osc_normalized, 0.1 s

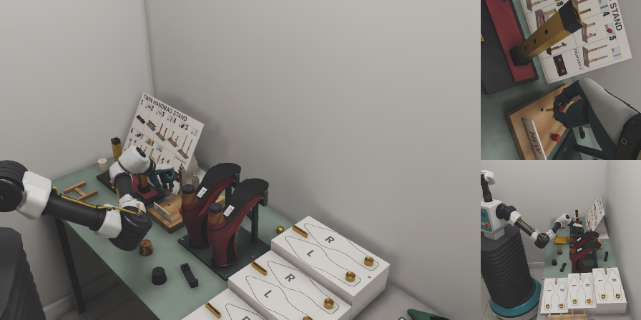R 423 -579 93, -17 -31 -94, 87 -49 0, 7, tips 14 35 124, 24 55 126, 6 59 125, -10 40 59, -21 39 54. Base. Camera -993 -519 1076, 83 -20 -52, -23 -97 0

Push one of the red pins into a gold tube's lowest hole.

[-0.002, 0.030, 0.037, -0.044, 0.056, 0.062, 1.00, 0.000, 0.000, 0.000, 0.000, 0.000, 0.000, 0.000, 0.000, 0.000, 0.000, 0.000, 0.000, 0.000, 0.000, 0.000, 0.000, 0.000, 0.000]
